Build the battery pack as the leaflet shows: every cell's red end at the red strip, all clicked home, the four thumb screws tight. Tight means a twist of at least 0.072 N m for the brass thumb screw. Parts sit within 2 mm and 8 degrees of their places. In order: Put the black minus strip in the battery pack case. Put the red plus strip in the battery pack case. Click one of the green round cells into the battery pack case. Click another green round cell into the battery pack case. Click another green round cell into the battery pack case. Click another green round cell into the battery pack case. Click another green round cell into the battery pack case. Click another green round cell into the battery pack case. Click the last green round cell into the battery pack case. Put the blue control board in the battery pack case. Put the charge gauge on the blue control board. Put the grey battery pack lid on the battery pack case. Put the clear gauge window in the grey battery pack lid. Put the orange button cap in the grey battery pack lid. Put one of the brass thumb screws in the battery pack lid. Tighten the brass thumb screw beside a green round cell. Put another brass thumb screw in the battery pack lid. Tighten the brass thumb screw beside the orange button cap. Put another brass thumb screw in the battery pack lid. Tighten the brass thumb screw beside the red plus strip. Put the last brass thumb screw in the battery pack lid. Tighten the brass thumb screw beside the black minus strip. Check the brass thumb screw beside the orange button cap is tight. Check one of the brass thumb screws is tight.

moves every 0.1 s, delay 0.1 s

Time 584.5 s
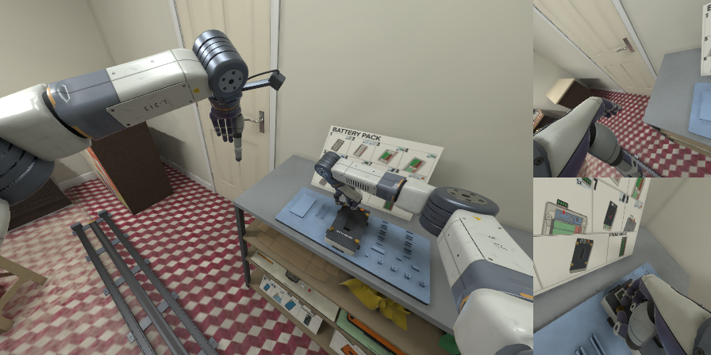C536 R579628379501600501598500480002t516533606i519557607m506544566r490542559l478540554e600571316 L479553361500600500523500403096t515512623i521394624m504394625r487393622l472396602e416525294

hold
R502501501t501502499i500499500
R502500501499498501500t500501500i500499500
R502500501499487501500t500498500i500502500
R502501501499472500500t500496501i500504500
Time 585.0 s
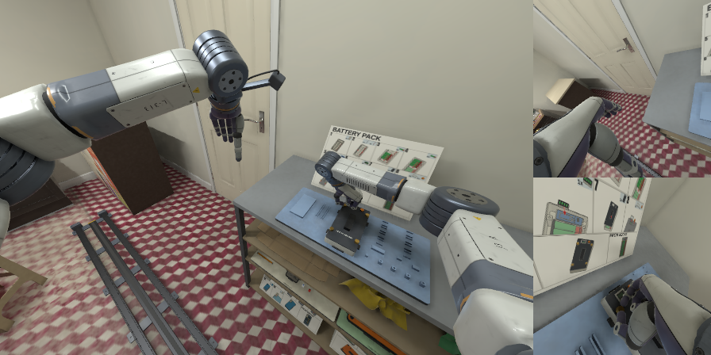C536 R579628379500600501599500485003t516533607i519557608m506544567r490542559l478540554e601571315 L479554361500600500523500403096t515512623i521394624m504394625r487393622l472396602e416525294

R502501500500456500500
R501501500500446501500t501498500e536489472
R501501500499441501500t500499499
R500501501499439500500
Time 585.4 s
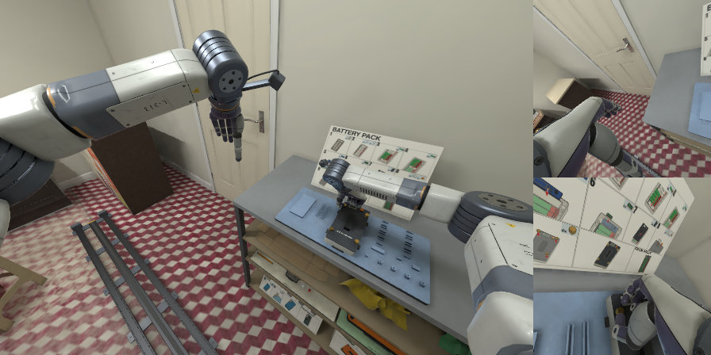C536 R580628380500600500588500548008t517529607i519561608m506544567r490542559l478540554e613567306 L479554361500600500523500403096t515512623i521394624m504394625r487393622l472396602e415525294

R500501501500438500500
R499500501500440501500t500502500i499501500m500500502r500500502l500500501
R499500500500443501500t501502500i499502500m500500505l500500502
R498499501501448501500m500500506r500500503l500500503e518490474
